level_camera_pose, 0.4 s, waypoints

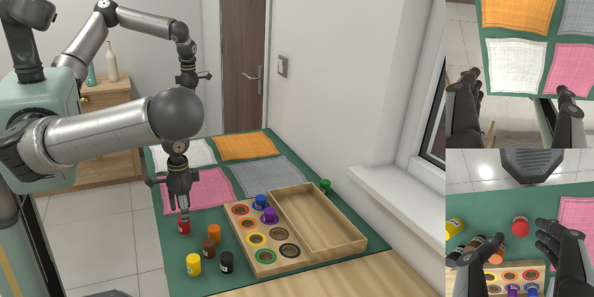R -136 642 832, 0 100 0, -27 0 96, 54, tips 0 -36 145, 23 34 147, 0 35 147, -23 35 146. L -143 494 1333, 0 100 0, 27 0 -96, 126, tips 0 76 145, 23 -74 147, 0 -74 147, -23 -74 147. Base. Camera 721, -1 46 89, 100 2 0
R466660458500600500473500596054t500500500i500500500m500500500r500500500 L464624583500600500527500404126t500500500i500500500m500500500r500500500 B500500500

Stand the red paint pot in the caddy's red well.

R466668458500600500473500596055m500501500
